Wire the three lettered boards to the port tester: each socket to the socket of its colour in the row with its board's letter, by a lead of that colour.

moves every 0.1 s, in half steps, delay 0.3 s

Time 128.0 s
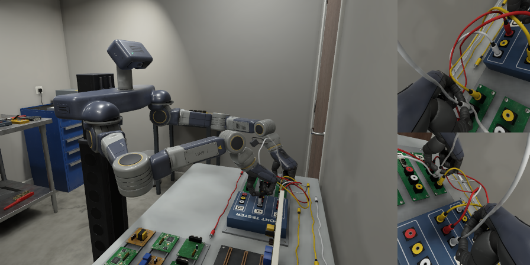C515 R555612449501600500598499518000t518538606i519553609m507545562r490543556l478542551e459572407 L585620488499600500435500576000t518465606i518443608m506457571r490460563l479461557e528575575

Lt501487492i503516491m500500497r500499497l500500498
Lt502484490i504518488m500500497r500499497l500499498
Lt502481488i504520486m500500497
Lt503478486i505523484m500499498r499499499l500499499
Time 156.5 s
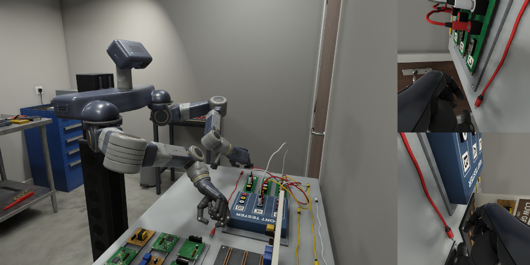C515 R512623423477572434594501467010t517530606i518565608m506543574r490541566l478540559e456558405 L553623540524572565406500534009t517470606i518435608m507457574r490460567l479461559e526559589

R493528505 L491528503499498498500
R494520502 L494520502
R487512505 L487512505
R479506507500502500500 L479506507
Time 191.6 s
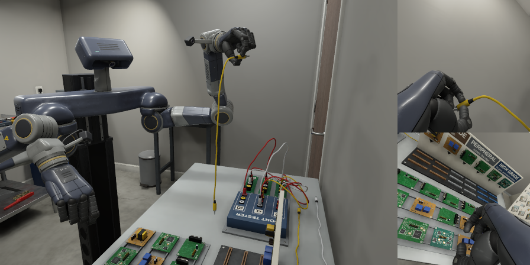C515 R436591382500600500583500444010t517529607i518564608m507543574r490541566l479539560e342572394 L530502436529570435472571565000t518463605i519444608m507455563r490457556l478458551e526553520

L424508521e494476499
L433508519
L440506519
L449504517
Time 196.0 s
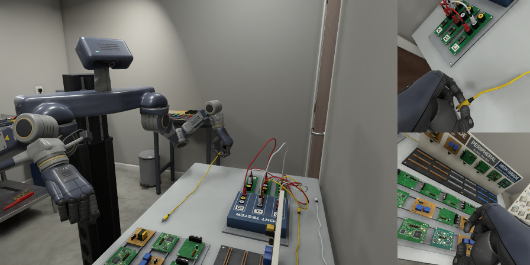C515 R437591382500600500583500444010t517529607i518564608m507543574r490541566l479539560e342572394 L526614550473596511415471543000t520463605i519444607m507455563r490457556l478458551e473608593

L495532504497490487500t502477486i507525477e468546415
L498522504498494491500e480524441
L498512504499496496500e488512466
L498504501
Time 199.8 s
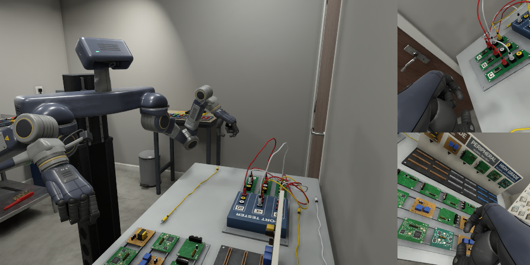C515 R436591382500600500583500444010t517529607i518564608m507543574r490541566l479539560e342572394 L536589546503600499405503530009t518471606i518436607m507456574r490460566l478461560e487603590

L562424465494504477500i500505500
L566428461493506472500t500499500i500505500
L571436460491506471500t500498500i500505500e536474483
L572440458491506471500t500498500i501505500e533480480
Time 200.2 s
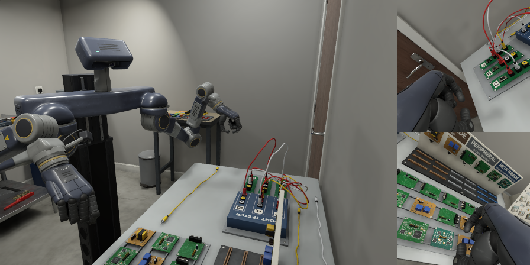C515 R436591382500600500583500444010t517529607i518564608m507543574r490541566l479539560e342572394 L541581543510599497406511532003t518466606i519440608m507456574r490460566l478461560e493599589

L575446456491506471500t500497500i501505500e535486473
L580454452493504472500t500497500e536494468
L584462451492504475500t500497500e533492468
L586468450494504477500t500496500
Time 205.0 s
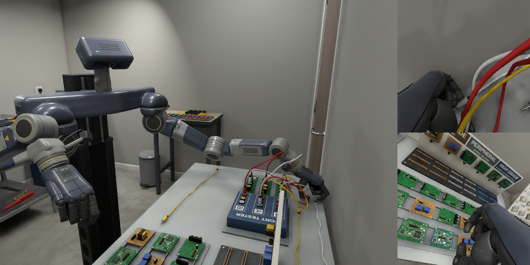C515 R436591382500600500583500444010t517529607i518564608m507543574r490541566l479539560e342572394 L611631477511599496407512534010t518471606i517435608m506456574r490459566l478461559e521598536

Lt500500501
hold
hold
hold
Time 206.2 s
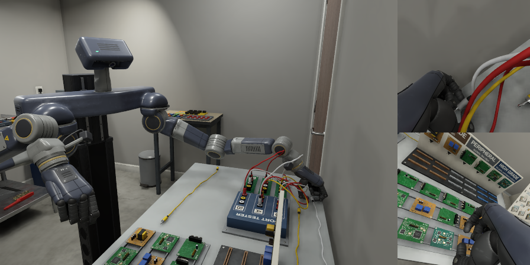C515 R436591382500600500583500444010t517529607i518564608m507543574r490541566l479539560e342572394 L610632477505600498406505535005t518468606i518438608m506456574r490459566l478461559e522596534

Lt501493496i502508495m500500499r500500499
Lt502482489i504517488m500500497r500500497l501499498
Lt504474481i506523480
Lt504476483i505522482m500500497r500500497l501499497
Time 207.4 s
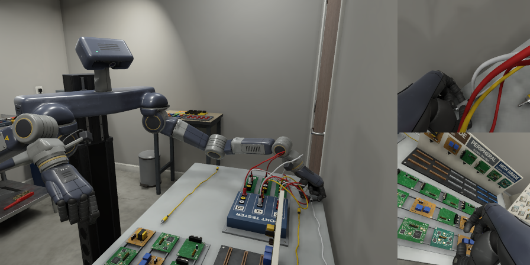C515 R436591382500600500583500444010t517529607i518564608m507543574r490541566l479539560e342572394 L610632477505600498406505535000t517463605i519444607m506456567r490459559l479460554e522596534

L498478501
L498470501m500499499r500499499l500499499
L497462503500502497500
L497450503499502496500
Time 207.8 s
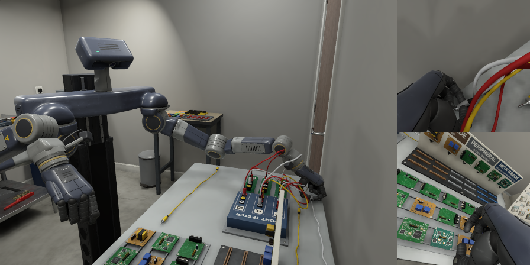C515 R436591382500600500583500444010t517529607i518564608m507543574r490541566l479539560e342572394 L610630477505600498406505535000t517463605i519444607m506456564r490458556l478459552e522595534

L495432504496502495500e510476512
L491414505495504494500
L489400506497504490500
L485394504494506487500
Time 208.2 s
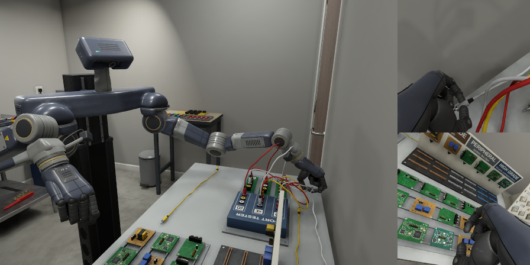C515 R436591382500600500583500444010t517529607i518564608m507543574r490541566l479539560e342572394 L610621477507600498407507536000t517462605i519444607m506455563r490457556l478458551e523593535

L484390506493508485500
L482390507492510484500e506472523
L483388504490510482500e507470521
L480392498489512481500e506472516
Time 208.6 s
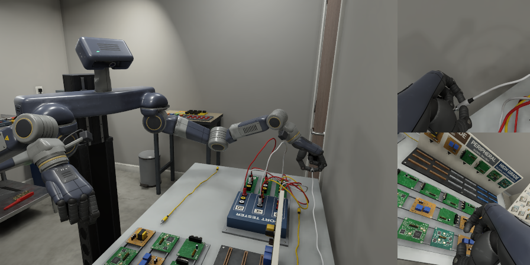C515 R436591382500600500583500444010t517529607i518564608m507543574r490541566l479539560e342572394 L608600478515599493409517539000t517462605i519444607m506455563r490457556l478458551e525588539

L479394487489514481500
L477396475489516481500
L477400462488518482500
L476406452486520483500
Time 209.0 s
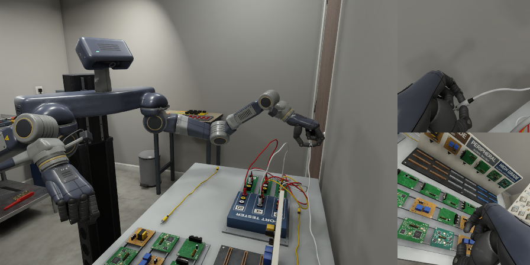C515 R436591382500600500583500444010t517529607i518564608m507543574r490541566l479539560e342572394 L605576477528595484416532544000t517462605i519444607m506455563r490457556l478458551e526582544

L476412442487524485500
L476420434487526485500
L476426427486526486500e504472461
L477430423486526486500e503468456
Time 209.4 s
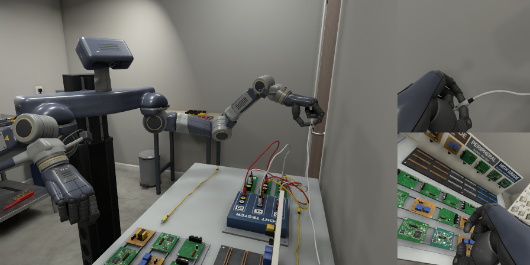C515 R436591382500600500583500444010t517529607i518564608m507543574r490541566l479539560e342572394 L600554467537588471429547552000t517462605i519444607m506455563r490457556l478458551e528576541

L477430423486526486500e502464452
L476430424486526486500
L475430430487524487500
L475430438488524489500
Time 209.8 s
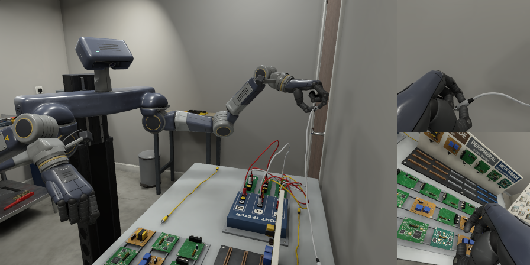C515 R436591382500600500583500444010t517529607i518564608m507543574r490541566l479539560e342572394 L596538450539581455446559560000t517462605i519444607m506455563r490457556l478458551e529569533

L473436452491520492500
L475444474493514495500
L477454491495510497500
L479466499497508500500
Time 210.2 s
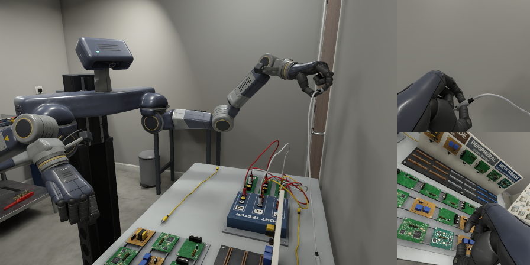C515 R436591382500600500583500444010t517529607i518564608m507543574r490541566l479539560e342572394 L591523435536573442462568563000t517462605i519444607m506455563r490457556l478458551e527560522

L483476504497504500500
L484484506499502498500
L488490505500502500500
hold
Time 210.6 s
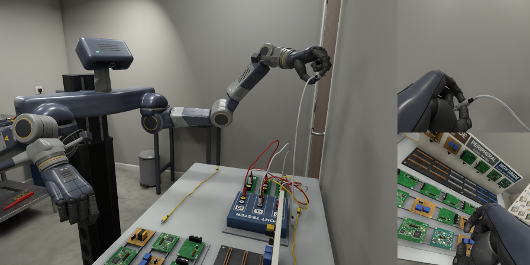C515 R436591382500600500583500444010t517529607i518564608m507543574r490541566l479539560e342572394 L586514432532571437468571563000t517462605i519444607m506455563r490457556l478458551e526554517

hold
hold
hold
L498500504
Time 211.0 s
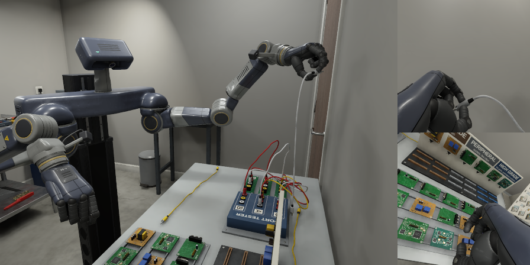C515 R436591382500600500583500444010t517529607i518564608m507543574r490541566l479539560e342572394 L584512432532570437469571563000t517462605i519444607m506455563r490457556l478458551e526553517

hold
hold
L498498504
hold
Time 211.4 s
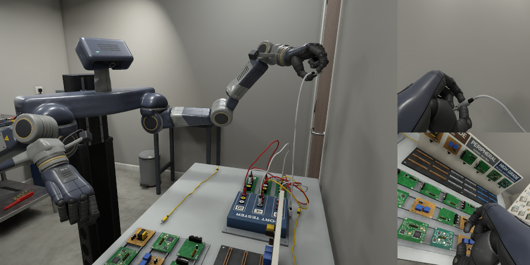C515 R436591382500600500583500444010t517529607i518564608m507543574r490541566l479539560e342572394 L584512432532571437469571563000t517462605i519444607m506455563r490457556l478458551e526553517

Lt505477484
hold
hold
hold
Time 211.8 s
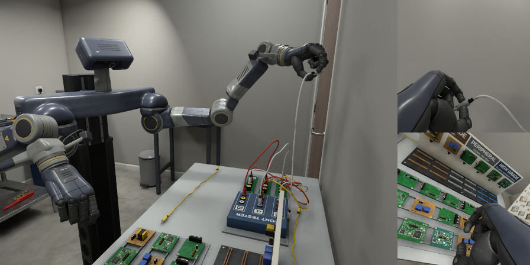C515 R436591382500600500583500444010t517529607i518564608m507543574r490541566l479539560e342572394 L584512432532571437469571563000t518463605i519444607m506455563r490457556l478458551e526553518

hold
hold
hold
hold
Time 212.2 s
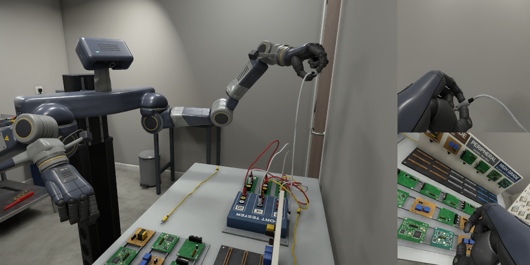C515 R436591382500600500583500444010t517529607i518564608m507543574r490541566l479539560e342572394 L584512432532571437469571563000t518463605i519444607m506455563r490457556l478458551e526553518

hold
hold
hold
hold
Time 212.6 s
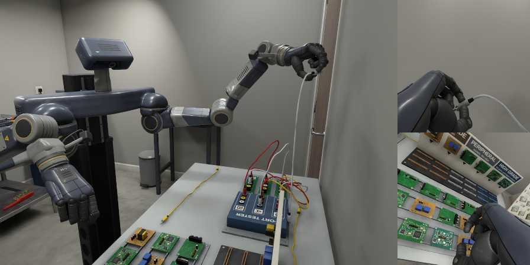C515 R436591382500600500583500444010t517529607i518564608m507543574r490541566l479539560e342572394 L584512432532571437469571563000t518463605i519444607m506455563r490457556l478458551e526553518

hold
hold
hold
hold
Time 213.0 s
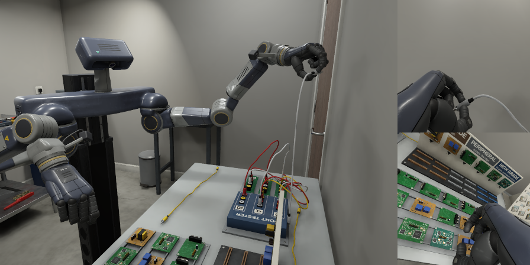C515 R436591382500600500583500444010t517529607i518564608m507543574r490541566l479539560e342572394 L584512432532571437469571563000t518463605i519444607m506455563r490457556l478458551e526553518

hold
hold
hold
hold
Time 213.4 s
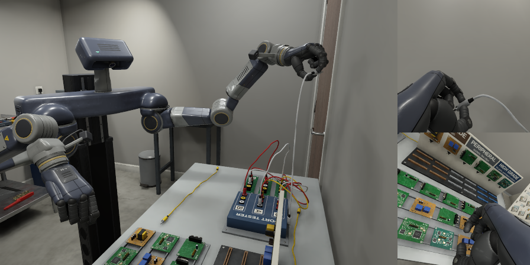C515 R436591382500600500583500444010t517529607i518564608m507543574r490541566l479539560e342572394 L584512432532571437469571563000t518463605i519444607m506455563r490457556l478458551e526553518

hold
hold
L500496503
L498492501
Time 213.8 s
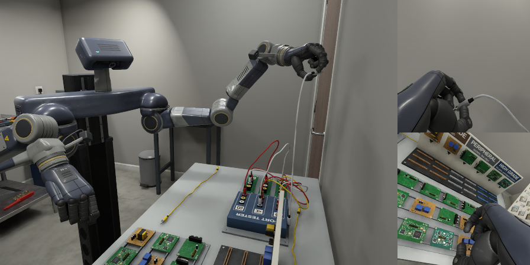C515 R436591382500600500583500444010t517529607i518564608m507543574r490541566l479539560e342572394 L584512432532571437469571563000t518463605i519444607m506455563r490457556l478458551e526553518

L497484500
L497476500
L493466498
L489462496
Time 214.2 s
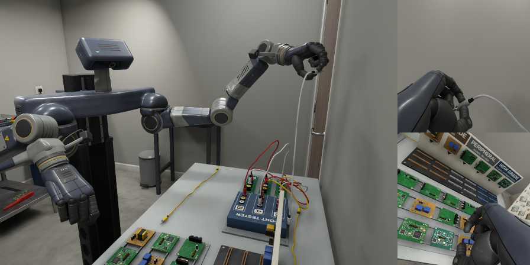C515 R436591382500600500583500444010t517529607i518564608m507543574r490541566l479539560e342572394 L584511432532571437469571563000t518463605i519444607m506455563r490457556l478458551e526552517

L481458495
L466460494500502500500
L449472495
L432484499500502500500e506520498
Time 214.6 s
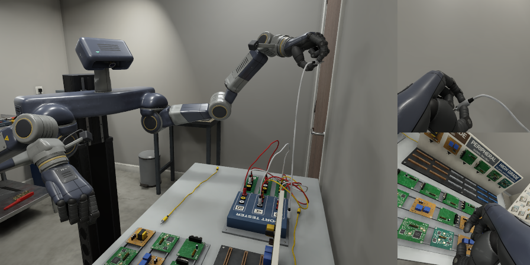C515 R436591382500600500583500444010t517529607i518564608m507543574r490541566l479539560e342572394 L583504431532571437469571563000t518463605i519444607m506455563r490457556l478458551e524546515

L421494505500502500500e511532504
L414498509498504501500e512530511
L406504513
L402506514500504500500
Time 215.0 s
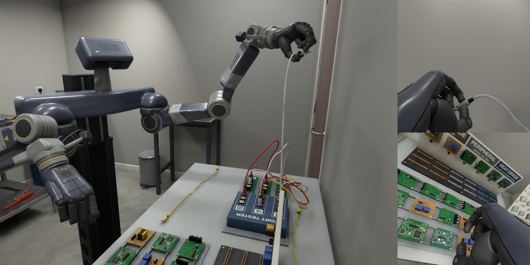C515 R436591382500600500583500444010t517529607i518564608m507543574r490541566l479539560e342572394 L571499429531571436470571564000t518463605i519444607m506455563r490457556l478458551e523544514

L405508514
L409512513
L416514512501502502500
L425514513i506525479e502506506
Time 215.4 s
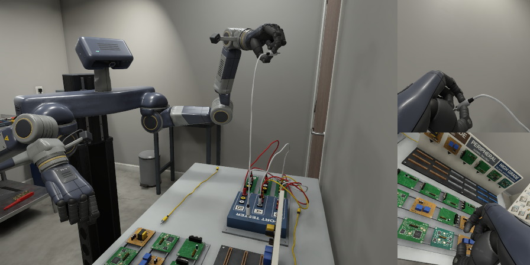C515 R436591382500600500583500444010t517529607i518564608m507543574r490541566l479539560e342572394 L548500432530570435472571564000t518463605i519444607m506455563r490457556l478458551e526552517

L433514514e502502509
L442512512
L450510508
L457510507
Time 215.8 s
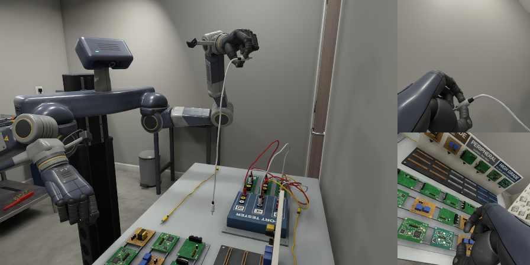C515 R436591381500600500583500444010t517529607i518564608m507543574r490541566l479539560e342572394 L533503434529570435472571564000t518463605i519444607m506455563r490457556l478458551e526554518

L464508507
L472506507
L481504505500502500500
L488502505
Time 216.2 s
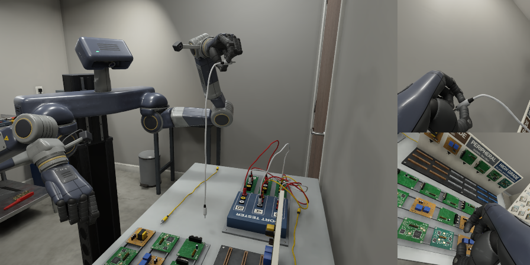C515 R436591381500600500583500444010t517529607i518564608m507543574r490541566l479539560e342572394 L523506435529570435472571564000t518463605i519444607m506455563r490457556l478458551e526554519

hold
L498502504
L498518504
L501540507501500502500
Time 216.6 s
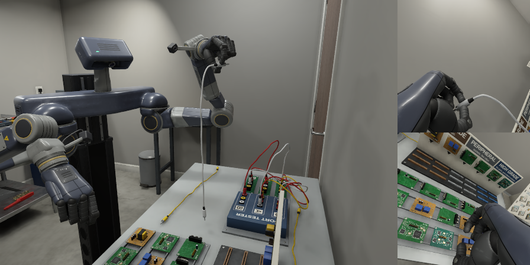C515 R436591382500600500583500444010t517529607i518564608m507543574r490541566l479539560e342572394 L519507435528570435472571565000t518463605i519444607m506455563r490457556l478458551e526554518

L503566510504498505500
Re502500499 L506586516508498509500e506560523
L511584532512496518500e506550532
L518574550518492524500e505532540
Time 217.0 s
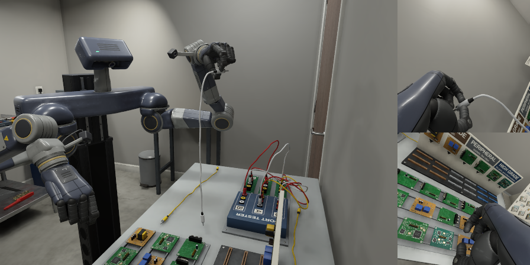C515 R436591381500600500583500444010t517529607i518564608m507543574r490541566l479539560e342572394 L519513436528571435471570565000t518463605i519444607m506455563r490457556l478458551e527558519

L524560573520490525500e505516556
L529548588519490523500e503512563
L532542595517490520500e499516561
L534538597517490517500
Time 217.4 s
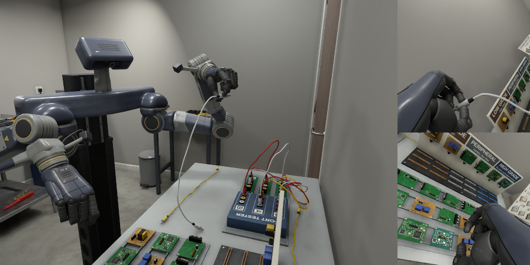C515 R436591381500600500583500444010t517529607i518564608m507543574r490541566l479539560e342572394 L522531444520581444459558570000t518463605i519444607m506455563r490457556l478458551e528569526

L534540597517488517500e492512574
L532542595517488517500e485504598
L529544595517488517500e477504604
L527548592516488516500e466500609
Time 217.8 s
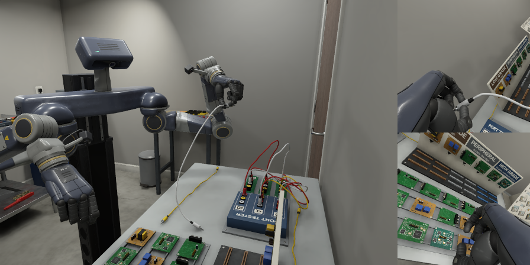C515 R436591382500600500583500444010t517529607i518564608m507543574r490541566l479539560e342572394 L529541465511589456446542573000t518463605i519444607m506455563r490457556l478458551e528573540

L527554589516486516500e460506598
L526558588517486514500e466528565
L523560585516488513500e471540537
L521564581516488513500e468542537
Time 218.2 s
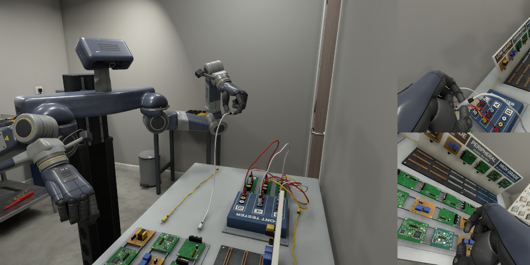C515 R436591382500600500583500444010t517529607i518564608m507543574r490541566l479539560e342572394 L535552486503595468435526571000t518463605i519444607m506455563r490457556l478458551e523574562

L520568580517486512500
L518570581517486512500
L517570580517484512500t504477485i506525478
L517574577516484510500
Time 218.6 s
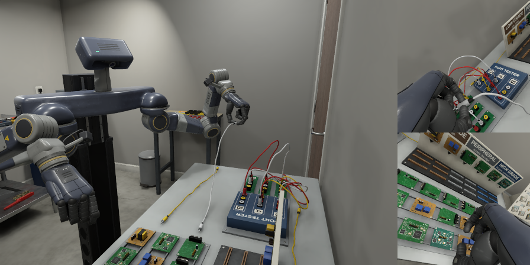C515 R437591382500600500583500444010t517529607i518564608m507543574r490541566l479539560e342572394 L540566504496598479426511566000t518463605i519444607m506455563r490457556l478458551e515582574

L516576573516486510500
L515578571515486508500e452538527
L512582568515484506500e447542523
L508584566515482503500e443548516
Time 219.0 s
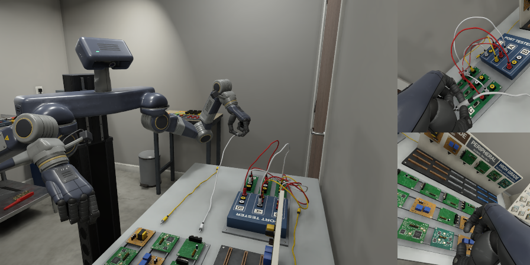C515 R436591382500600500583500444010t517529607i518564608m507543574r490541566l479539560e342572394 L544582522489599490418497558000t518463605i519444607m506455563r490457556l478458551e506592581

L503590557512482498500e435558507
L498594548508482494500e426568499
L495598538507480489500e418576485
L495594528504480486500e414586459
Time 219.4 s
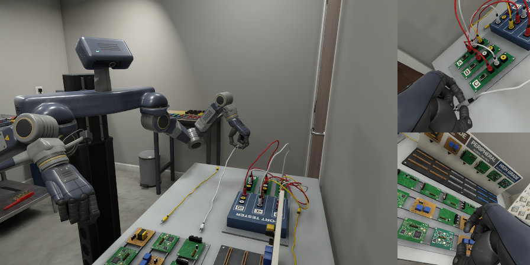C515 R436591382500600500583500444010t517529607i518564608m507543574r490541566l479539560e342572394 L547604538486599500411487545000t518463605i519444607m506455563r490457556l478458551e491605586

L493576516501484486500e428584438
L494556508500488487500e445570434
L497538505500492490500e463548445
L497524505499494496500e475530461
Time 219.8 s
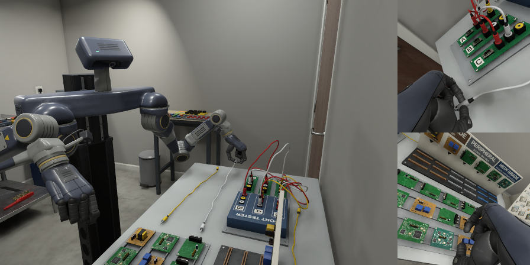C515 R436591382500600500583500444010t517529607i518564608m507543574r490541566l479539560e342572394 L546622544493600501406493533000t518463605i519444607m506455563r490457556l478458551e477618582

L497510503500496497500
hold
hold
hold
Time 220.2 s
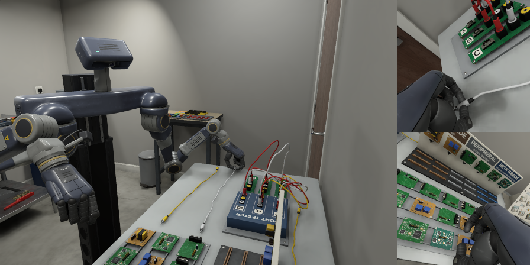C515 R436591382500600500583500444010t517529607i518564608m507543574r490541566l479539560e342572394 L546630545499600500404499527000t518463605i519444607m506455563r490457556l478458551e467630569

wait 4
Lt502488494i503515491
Lt500501500i500501500
Lt500501500i500499500
Lt500502500i500497500
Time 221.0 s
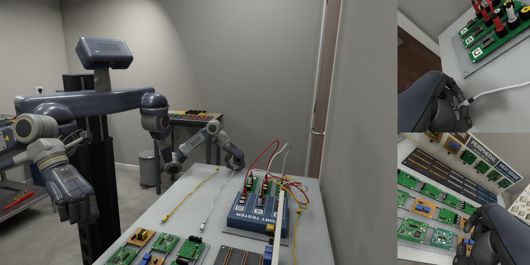C515 R436591382500600500583500444010t517529607i518564608m507543574r490541566l479539560e342572394 L546630545499600501404499527000t518463605i519444607m506455563r490457556l478458551e467630569

Lt500503499i500497499
Lt500506500i499494499m500501503r500501502l500501501
Li499494500m500501507r500503503l501502505
Lt500502501i499496500m500502507r500502506l500501503
